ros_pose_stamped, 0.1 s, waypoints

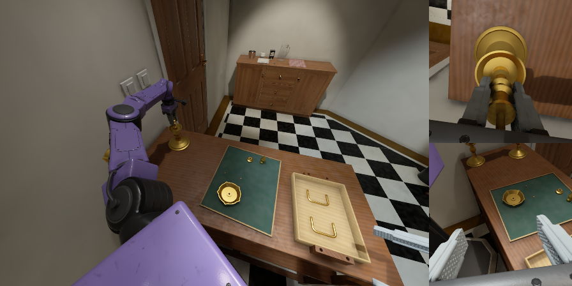R 373 -141 370, -13 83 -55, 97 21 9, 94. L 391 747 197, 0 0 -100, -85 -53 0, 29. Base. Head 48 46. Camera 104 59 734, 47 51 -72, 74 -67 0
right_pose: {position: {x: 0.3729, y: -0.1415, z: 0.3701}, orientation: {x: -0.537, y: -0.696, z: -0.328, w: 0.346}}
right_gripper: {position: 0.0940}
left_pose: {position: {x: 0.3912, y: 0.7472, z: 0.1971}, orientation: {x: -0.873, y: 0.487, z: 0.000, w: 0.001}}
left_gripper: {position: 0.0290}
base: {forward: 0.0000, left: 0.0000, turn_left: 0.000}
head: {pan: 0.833, tilt: 0.807}

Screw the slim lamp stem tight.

right_pose: {position: {x: 0.3729, y: -0.1413, z: 0.3701}, orientation: {x: -0.537, y: -0.696, z: -0.328, w: 0.346}}
left_pose: {position: {x: 0.3917, y: 0.7467, z: 0.1975}, orientation: {x: -0.873, y: 0.488, z: 0.000, w: 0.001}}
left_gripper: {position: 0.0430}
base: {forward: 0.0004, left: 0.0000, turn_left: 0.000}
head: {pan: 0.820, tilt: 0.805}
